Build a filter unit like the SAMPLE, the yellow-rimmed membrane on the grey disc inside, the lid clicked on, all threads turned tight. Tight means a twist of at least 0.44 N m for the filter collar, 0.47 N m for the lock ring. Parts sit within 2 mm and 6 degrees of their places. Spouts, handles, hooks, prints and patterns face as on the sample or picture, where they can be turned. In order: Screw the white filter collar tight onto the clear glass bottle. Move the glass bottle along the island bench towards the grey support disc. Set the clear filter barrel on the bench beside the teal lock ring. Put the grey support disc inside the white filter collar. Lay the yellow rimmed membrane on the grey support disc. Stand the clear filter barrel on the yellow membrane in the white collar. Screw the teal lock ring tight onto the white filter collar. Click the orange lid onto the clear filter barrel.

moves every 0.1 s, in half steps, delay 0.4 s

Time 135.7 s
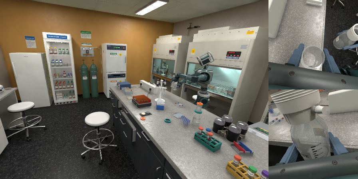C516 R688646793427524436435501576069e782611870 L663615758480573565595500530046e700574647

B512470465
B511473468
B510476471
B508479475
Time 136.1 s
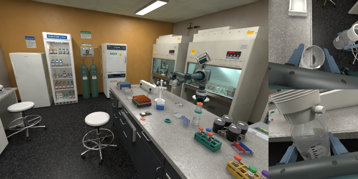C516 R696646823419524446445501583069e800611887 L667615791488573567599500517046e689574677

B507483479
B505487484
B504491489
B503494494
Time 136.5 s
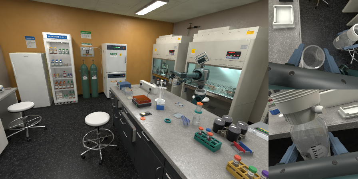C516 R704646845414524454453501588069e814611899 L672615816495573568600500508046e683574701

hold
B503499499
B509497498
B515494498
